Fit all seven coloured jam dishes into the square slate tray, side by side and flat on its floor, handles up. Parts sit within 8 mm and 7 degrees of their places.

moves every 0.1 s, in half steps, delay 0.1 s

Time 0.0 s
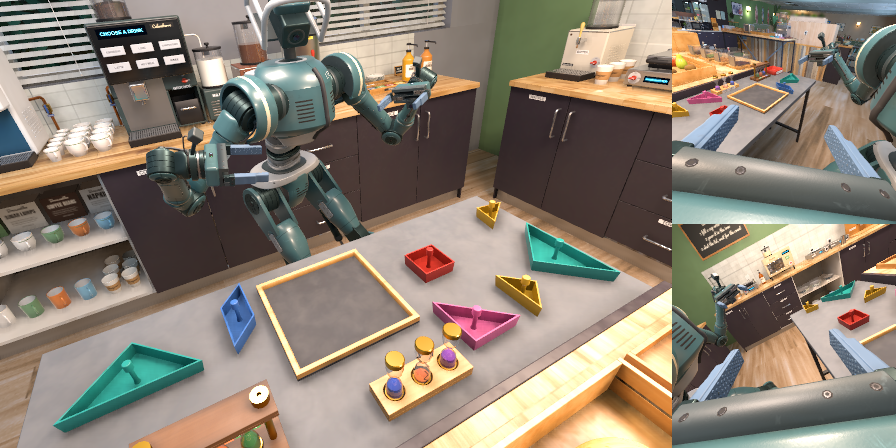C532 R451578442594517529526520405110e379617480 L540572518443517420421514559110e550621605

hold
B504501496
B514503487
B528505474
B541506462
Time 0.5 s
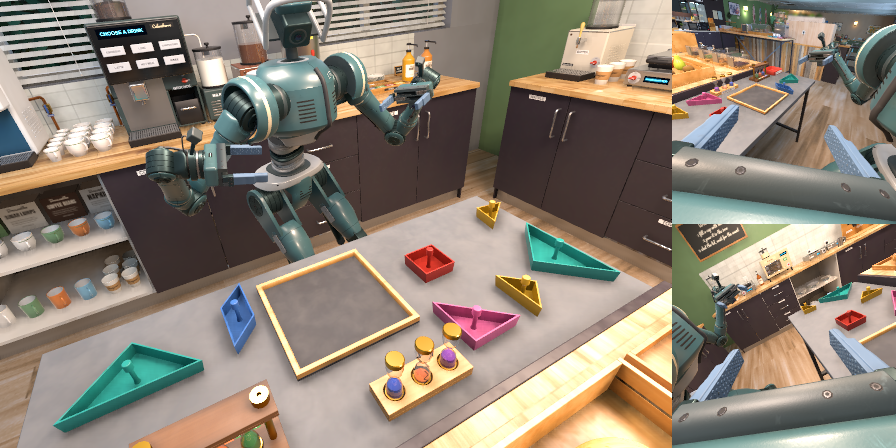C532 R451578441595517527523519405110e380617480 L542571515441517421422515561110e553621602

B550507454
B556508448
B559509445
B558509445
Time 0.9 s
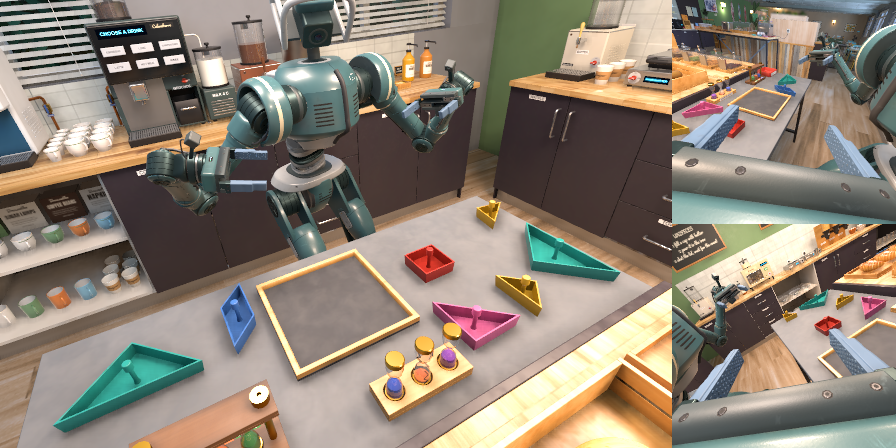C532 R454578430598517512509520402110e388617480 L555572490430517431432514572110e577621577

B554508449
B546506457
B535505467
B523504478
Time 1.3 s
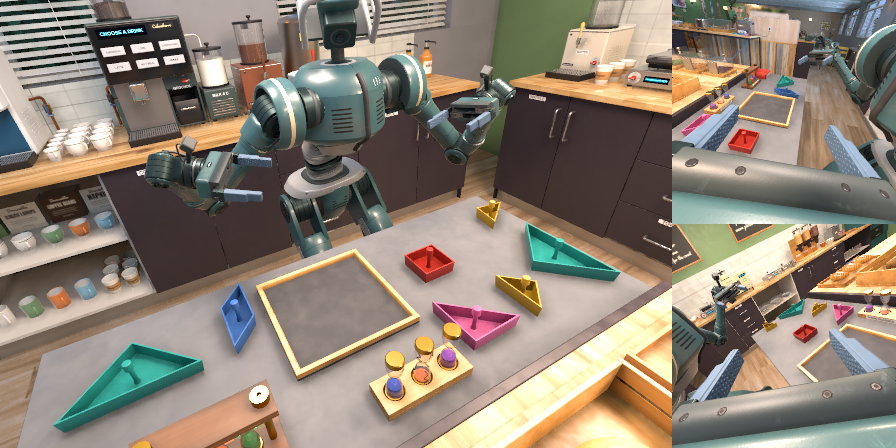C532 R456578419599517498494520402110e398617478 L564572463420517442444514581110e600621545

B510502490
hold
hold
hold
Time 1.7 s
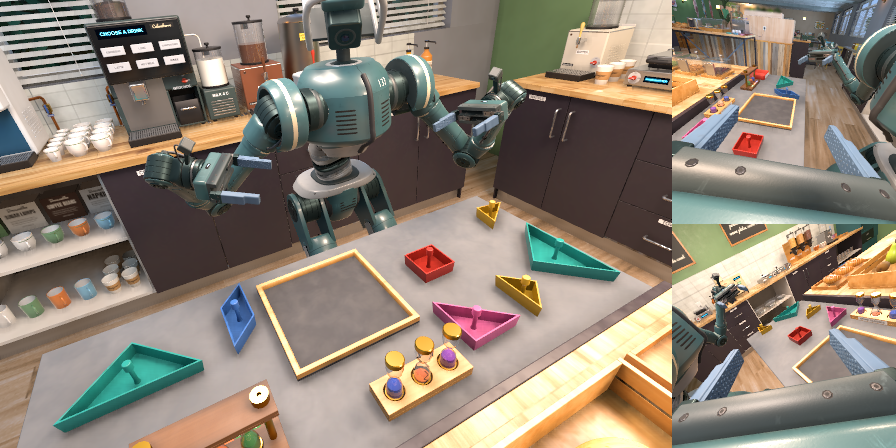C532 R455578417598517495492520402110e401617477 L565572458419517444446514583110e605621536

hold
hold
hold
R514502493500500500460 L515506503500500500460
R531504485500500500460 L533514505501498498460
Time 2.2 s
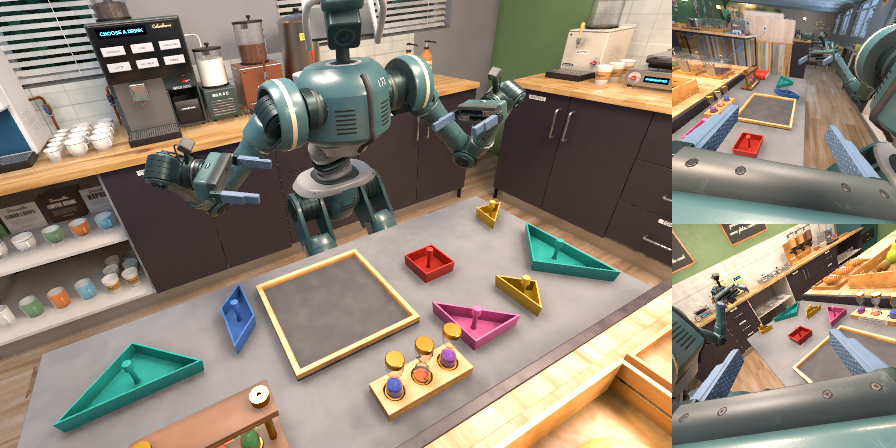C532 R455578417598517495492520402110e401617478 L565572458419517444446514583110e605621536

R555506474500500500460 L549524505509494494460
R574508462500500500460 L558532506519488489460
R586512456500500500460 L558538506523482486460
R590516453499502502460 L549542508524480485460
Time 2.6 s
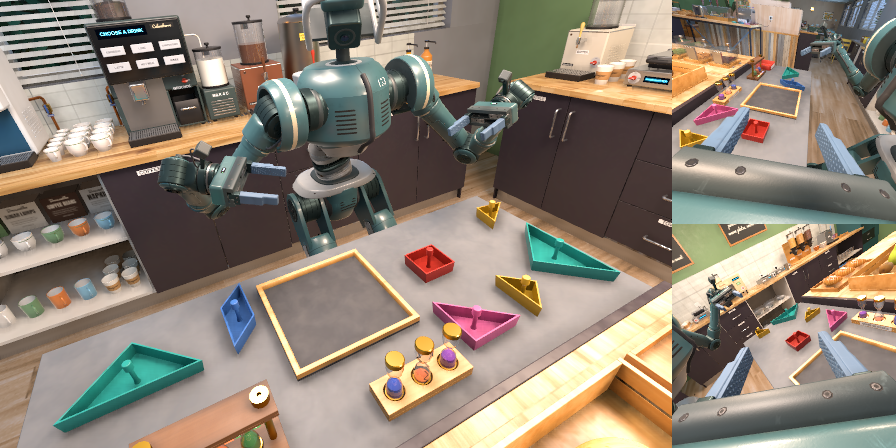C532 R467579411598517496492520402080e401616472 L575577459423525442442511581081e607618541

R589522455499502509500 L542544508525480483500
R587528454500504519500 L538548508526482481500
R587536454500506526500 L536552507525482483500
R583540456499506528500 L535552508525480483500
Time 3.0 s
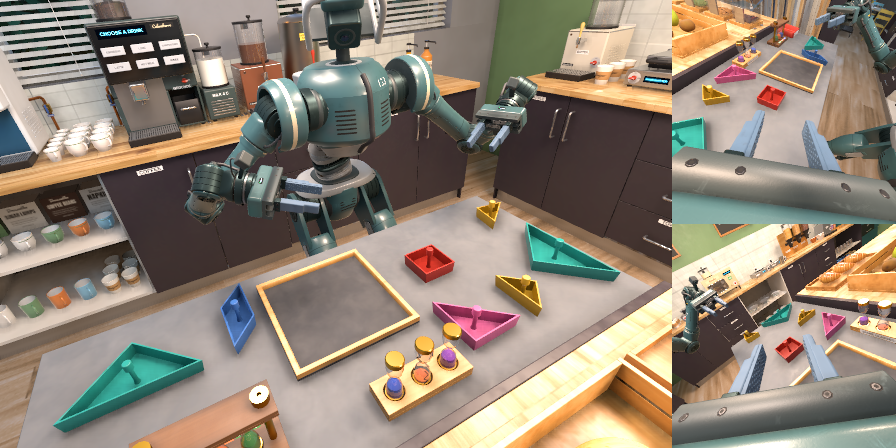C532 R487584401597524494490519402044e400611457 L585586461436546438432504573045e611613550

R575540458500504526500 L531548511524482485500
R568538461500504526500 L528544508521484485500e506486516
R563538462498506525500e536470426 L528542508520484487500
R561536461498506525500e568514432 L530542510520484487500
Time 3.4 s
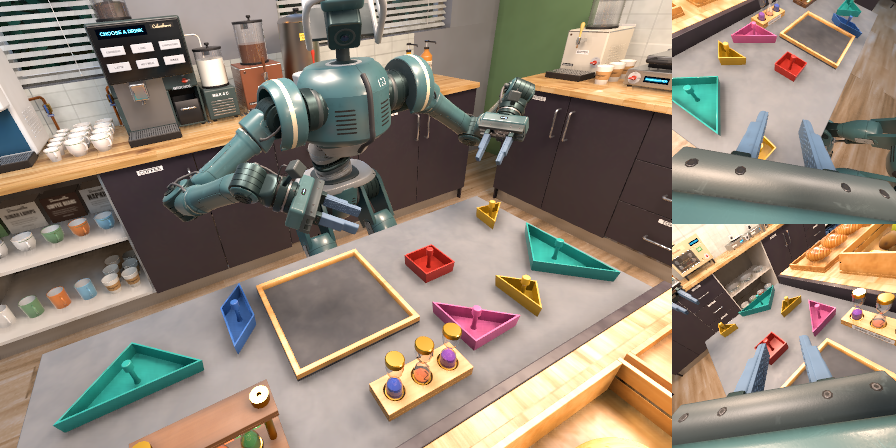C532 R505592391589544492483515403040e399596438 L592597463451563440423500563041e613608555

R567536460500506526500e587524432 L530544510521484485500
R574540455499506528500 L529548507524482485500
R580542454498506529500 L527550506525482483500
R581542455499506531500 L519548500521484485500
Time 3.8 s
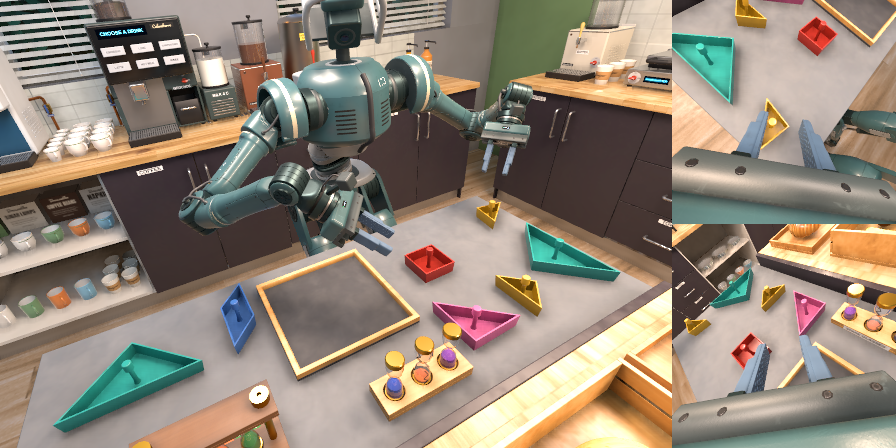C532 R519601382578561488477510403040e417599423 L598608465466578447415499553041e615605558

R581542452499506531500 L509546494518486488500
R580544454498506532500 L502536489510492492500
R576548456498506529500 L498524492505496496500
R566546464499504521500 L498512496
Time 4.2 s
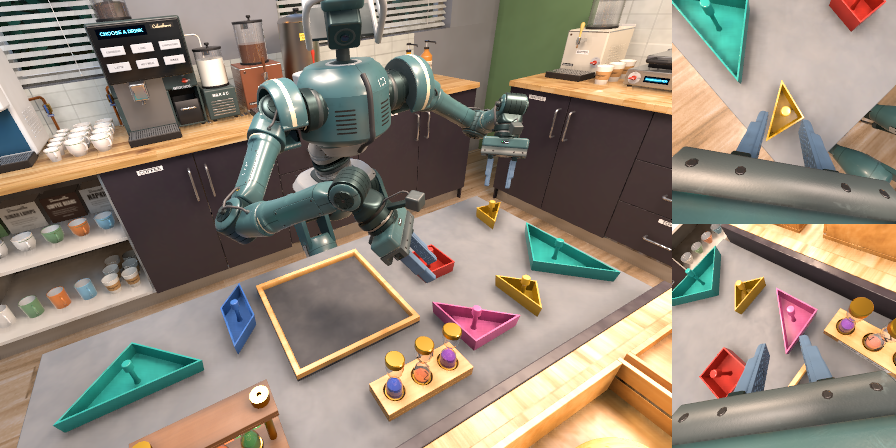C532 R537610372561578484471504404040e442598412 L601617464479587455410501544041e617603556

R552542474
R533534486
R519524493499500502500
hold
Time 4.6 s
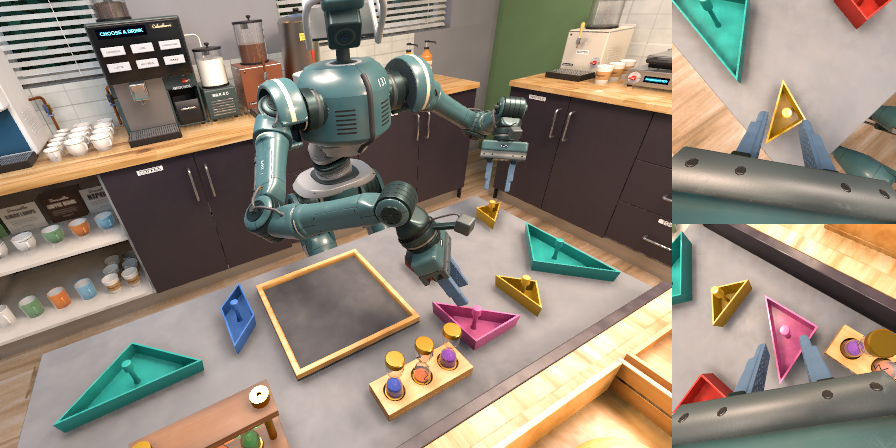C532 R549619366553583483469500405040e456597410 L601619463480587456410501543041e617604555

R503502499
hold
hold
R508514495500502500500 L497520498
R517528492500504500500 L491540492499502502500
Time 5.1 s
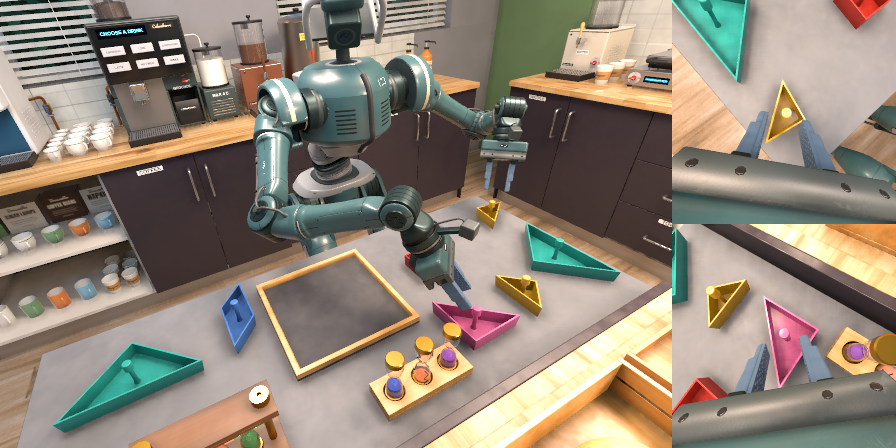C532 R550620366553583483469500405040e458597410 L600619463479587456410501543041e617604555

R522536492 L488544485
R522536492500502500490 L489540484500500500489
R518530495 L493532486
R512520496 L495522490
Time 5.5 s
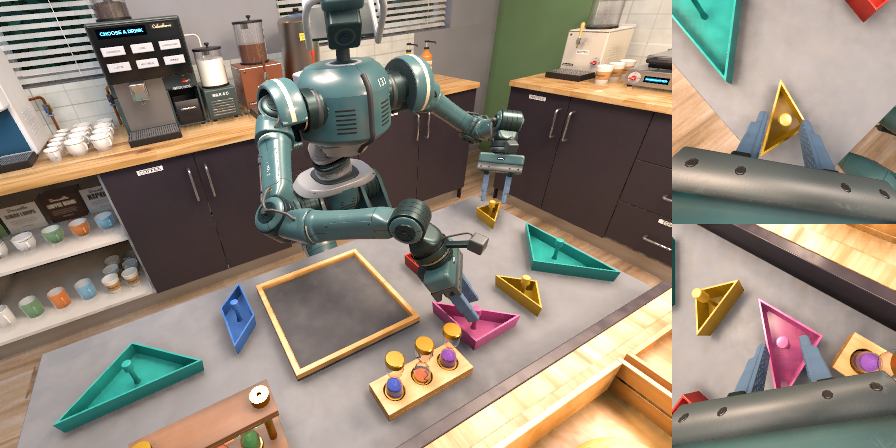C532 R554627364552583482467500406038e462599411 L598628461479587456410500544038e614608555

R507510497 L497510493
hold
hold
R500498500500500500470 L500500500500500500470
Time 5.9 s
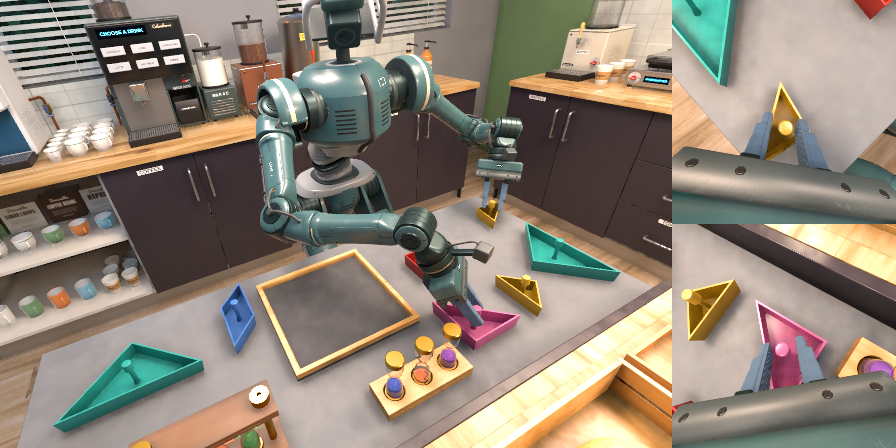C532 R556630364552583482467500406030e464599412 L598631459479587456410500544030e613609554

hold
hold
hold
hold
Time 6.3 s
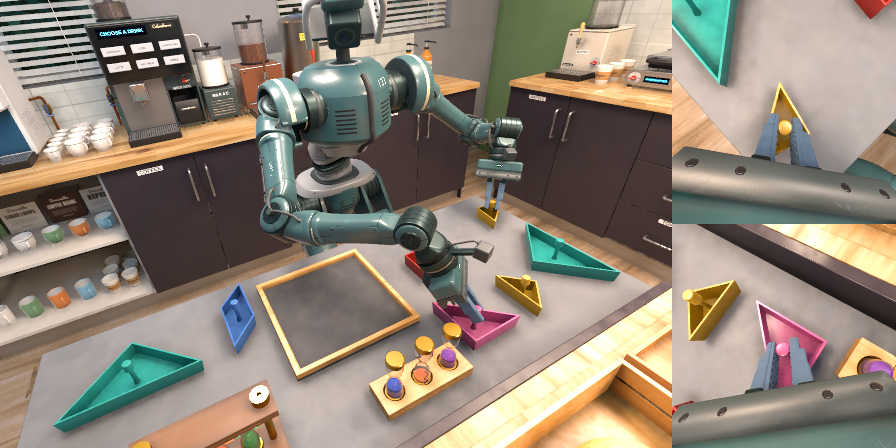C532 R556630364552583482467500406015e464599412 L598631459479587456410500544015e613609554

hold
R500498500 L500496500
R500486500 L498482499
R499468502 L499468494
R498442503500502500500 L495456475
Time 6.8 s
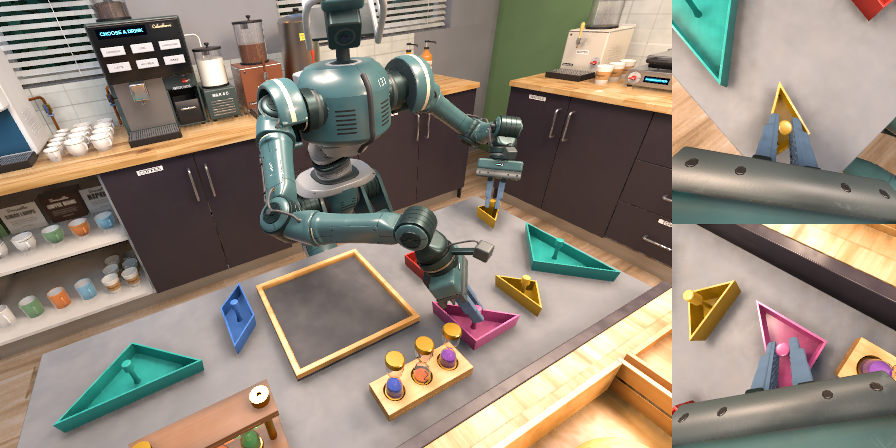C532 R556629364552583482467500406015e464599412 L597629459479587456410500544014e614609553

R494422506500504500500 L487452454500502500500
R485418516500506500500 L479454429500504500500e502508397
R477422525500508500500 L475458413500504500500e495506382
R470426531500508500500e481488493 L473460406500504500500e491494382
